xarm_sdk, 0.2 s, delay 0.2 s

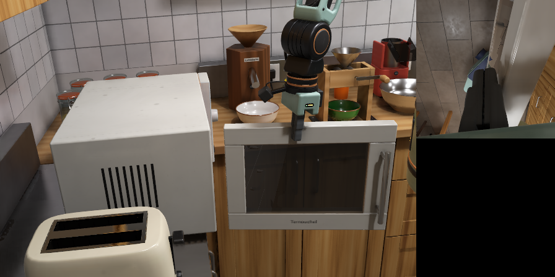R 309 387 1151, 5 7 -100, 82 -58 0, 0. Camera -137 1170 1567, 61 -68 -40, -76 -64 -6
arm.set_servo_cartesian([308.5, 386.6, 1151.3, -179.9, -4.8, 54.6])
arm.set_gripper_position(0)

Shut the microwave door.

arm.set_servo_cartesian([361.3, 335.1, 1150.6, -180.2, -5.2, 50.8])
